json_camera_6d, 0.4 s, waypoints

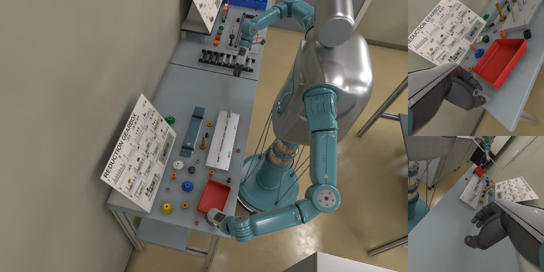R 190 -346 1510, -5 56 83, -40 75 -53, 34, tips 15 22 124, 21 72 126, 4 71 125. L 46 352 1129, -5 57 82, 78 53 -31, 12, tips 16 -31 124, 21 -59 125, 4 -56 125. Base. Camera 1180, 5 -56 -82
{"right": {"position": [0.190, -0.346, 1.510], "rotation": [0.917, 0.356, -0.182, -0.396, 0.748, -0.533], "gripper": 0.034, "thumb": [0.015, 0.022, 0.124], "index": [0.021, 0.072, 0.126], "middle": [0.004, 0.071, 0.125]}, "left": {"position": [0.046, 0.352, 1.129], "rotation": [0.617, -0.629, 0.473, 0.785, 0.534, -0.315], "gripper": 0.012, "thumb": [0.016, -0.031, 0.124], "index": [0.021, -0.059, 0.125], "middle": [0.004, -0.056, 0.125]}, "base": [0.000, 0.000, 0.000]}

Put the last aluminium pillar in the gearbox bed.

{"right": {"position": [0.191, -0.346, 1.510], "rotation": [0.917, 0.356, -0.182, -0.396, 0.747, -0.533], "gripper": 0.034, "thumb": [0.015, 0.022, 0.124], "index": [0.022, 0.071, 0.126], "middle": [0.004, 0.071, 0.125]}, "left": {"position": [0.052, 0.288, 1.100], "rotation": [0.621, -0.626, 0.471, 0.782, 0.537, -0.317], "gripper": 0.000, "thumb": [0.015, -0.036, 0.122], "index": [0.021, -0.055, 0.124], "middle": [0.004, -0.054, 0.124]}, "base": [0.000, 0.001, 0.000]}
